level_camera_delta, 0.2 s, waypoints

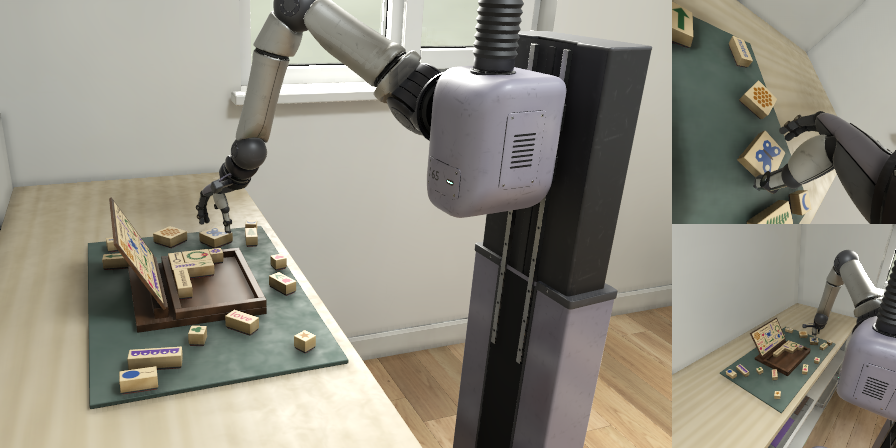R -243 526 1305, 0 100 0, -76 0 65, 63, tips 12 1 105, 20 77 105, 5 76 106, -8 34 55. Base. Camera 580, 1 37 93, 100 -3 0

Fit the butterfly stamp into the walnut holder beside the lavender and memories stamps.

R499510501500500500501t500500500i500500500m500500500r500500500 B500500500
